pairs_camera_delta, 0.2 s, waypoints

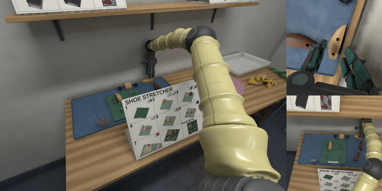R 56 -178 1097, 0 77 63, -35 -59 73, 45. Base. Head -31 39. Camera 639, 0 -77 -63

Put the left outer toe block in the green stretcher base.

position x=-3 y=+27 z=+18 rotation rx=+0.0 ry=+0.0 rz=+0.0 | base forward=+0 left=+0 turn_left=+0.0
